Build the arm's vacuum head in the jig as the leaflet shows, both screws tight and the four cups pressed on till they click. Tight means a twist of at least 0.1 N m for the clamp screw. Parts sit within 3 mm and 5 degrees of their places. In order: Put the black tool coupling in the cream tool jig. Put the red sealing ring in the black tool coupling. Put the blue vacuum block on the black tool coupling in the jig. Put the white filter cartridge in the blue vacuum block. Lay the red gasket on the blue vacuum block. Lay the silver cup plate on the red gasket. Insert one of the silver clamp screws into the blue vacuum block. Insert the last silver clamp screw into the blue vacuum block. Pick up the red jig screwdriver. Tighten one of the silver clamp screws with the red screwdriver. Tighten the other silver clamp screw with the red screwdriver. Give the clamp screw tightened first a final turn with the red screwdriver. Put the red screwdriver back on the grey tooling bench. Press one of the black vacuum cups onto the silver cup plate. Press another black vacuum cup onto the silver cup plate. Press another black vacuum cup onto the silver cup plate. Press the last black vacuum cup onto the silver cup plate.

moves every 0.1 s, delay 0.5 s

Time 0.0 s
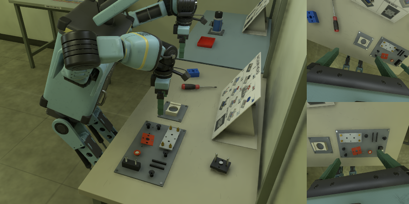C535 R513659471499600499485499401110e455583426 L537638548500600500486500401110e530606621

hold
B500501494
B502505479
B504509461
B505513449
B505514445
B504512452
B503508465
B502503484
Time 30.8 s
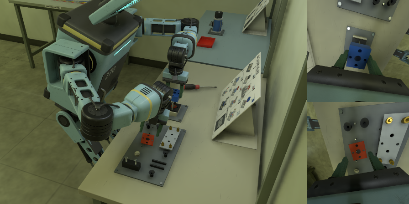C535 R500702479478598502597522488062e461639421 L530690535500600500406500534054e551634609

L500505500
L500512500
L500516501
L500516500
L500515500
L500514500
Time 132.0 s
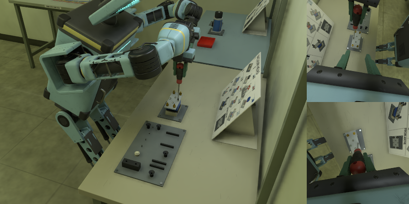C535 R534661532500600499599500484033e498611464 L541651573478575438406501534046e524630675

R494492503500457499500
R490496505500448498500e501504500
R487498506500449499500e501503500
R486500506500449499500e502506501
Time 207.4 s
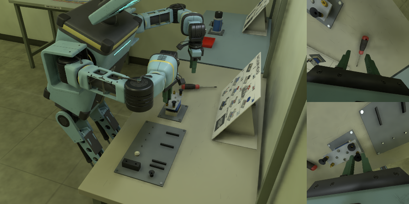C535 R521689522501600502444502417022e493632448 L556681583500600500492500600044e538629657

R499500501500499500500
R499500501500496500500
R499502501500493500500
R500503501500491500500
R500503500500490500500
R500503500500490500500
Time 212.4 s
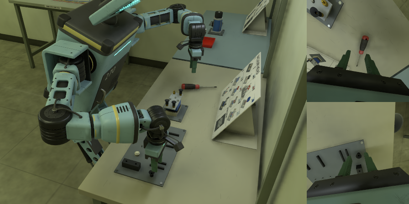C535 R508700428500600500466500406038e433636412 L556680583500600500492500600044e538629658

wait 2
R494502504
R488506508
R488514507
R492520505
R496518502
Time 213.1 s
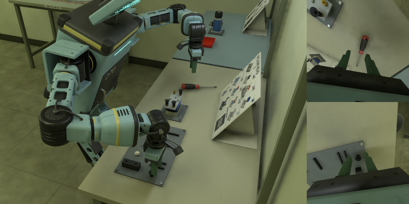C535 R508701428500600500466500406038e433637412 L556681583500600500492500600044e538629658

R499512501
R500506500
hold
hold
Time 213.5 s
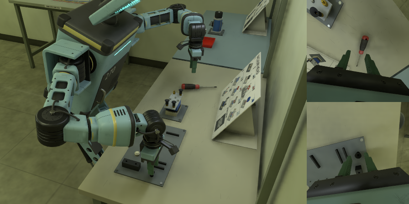C535 R504706430500600500466500406038e430638412 L556680583500600500492500600044e538629658

R500500500500500500463
hold
hold
hold
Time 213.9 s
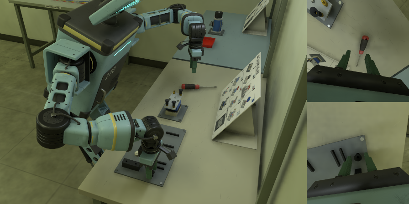C535 R503710431500600500466500406038e430639412 L556681583500600500492500600044e538629658

hold
hold
R500490500
R500478501
R501465502e499489500
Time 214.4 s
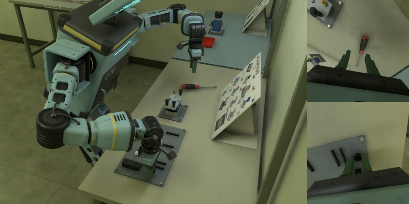C535 R503710431500600500466500406022e430639412 L556681583500600500492500600044e538629658

R501458506e501486500
R504454514e505486500
R506459524e511489500
R510469535501500500500e522492502
R511481544e527493503
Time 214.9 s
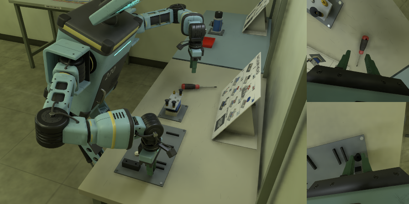C535 R503704431500600500466500406022e429637412 L556681583500600500492500600044e538629658

R512491549
R513497551
R513500551501500501500
R513500551
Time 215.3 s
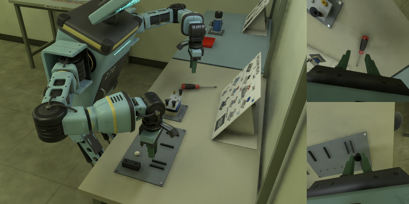C535 R505685439500600499466500406022e434632412 L556681583500600500492500600044e538629657

R513500551e541496515
R513500552e543495519
R513499552e543496522
R513499550501500500500e541497525
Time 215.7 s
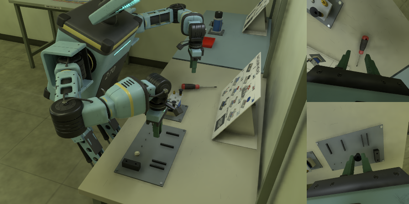C535 R510681460500600499466499406022e449630416 L556681583500600500492500600044e538629657

R513499551
R513500551
R513499551
R513498551
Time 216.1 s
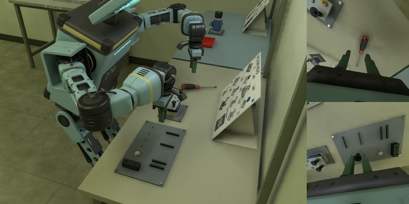C535 R515682483500600499466499406022e468629425 L556681583500600500492500600044e538629657

R513499550e532496539
R513500550501500500500e529496541
R513500551
R512501550
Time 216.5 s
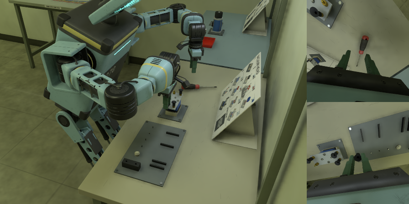C535 R520681505500600500465500406022e486628439 L556681583500600500492500600044e538629657

R512504548
R511508543
R507513528
R503516512
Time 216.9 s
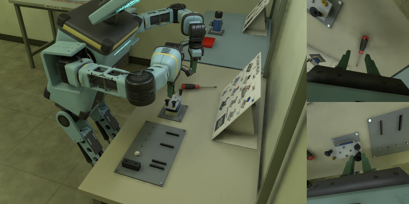C535 R526681527500600500465500406022e498627458 L556681583500600500492500600044e538629657

R501511502
hold
hold
R499500500
